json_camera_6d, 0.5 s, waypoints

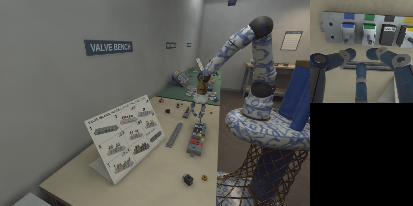R 285 77 943, -1 92 38, -77 24 -59, 20, tips 0 -18 146, 16 9 146, -15 9 146. Base. Camera 565, 1 -92 -38
{"arm": {"position": [0.285, 0.077, 0.943], "rotation": [0.642, 0.299, -0.706, -0.766, 0.243, -0.595], "gripper": 0.020, "thumb": [0.000, -0.018, 0.146], "index": [0.016, 0.009, 0.146], "middle": [-0.015, 0.009, 0.146]}, "base": [0.000, 0.000, 0.000]}

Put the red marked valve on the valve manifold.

{"arm": {"position": [0.285, 0.078, 0.943], "rotation": [0.643, 0.298, -0.706, -0.766, 0.242, -0.595], "gripper": 0.020, "thumb": [0.000, -0.019, 0.145], "index": [0.015, 0.009, 0.146], "middle": [-0.016, 0.009, 0.146]}, "base": [0.021, -0.108, 0.116]}
